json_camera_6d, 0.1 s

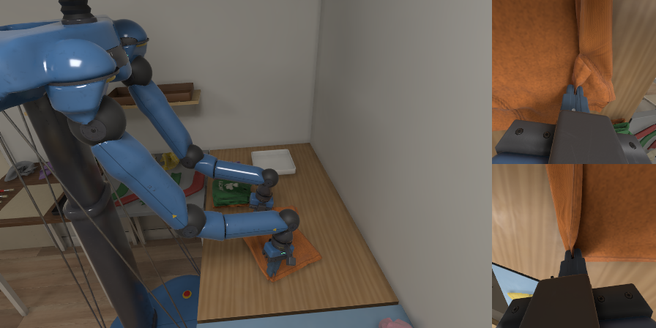R 91 382 1020, -21 89 41, 88 -2 48, 3. L 41 238 1246, -23 82 53, -97 -19 -12, 3. Camera 895, -5 -85 -53
{"right": {"position": [0.091, 0.382, 1.020], "rotation": [-0.433, -0.454, 0.778, 0.877, -0.016, 0.479], "gripper": 0.003}, "left": {"position": [0.041, 0.238, 1.246], "rotation": [-0.003, 0.539, -0.842, -0.974, -0.192, -0.119], "gripper": 0.003}}

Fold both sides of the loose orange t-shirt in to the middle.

{"right": {"position": [0.091, 0.384, 1.022], "rotation": [-0.434, -0.453, 0.779, 0.874, -0.002, 0.486], "gripper": 0.000}, "left": {"position": [0.043, 0.242, 1.250], "rotation": [-0.047, 0.536, -0.843, -0.971, -0.221, -0.086], "gripper": 0.000}}
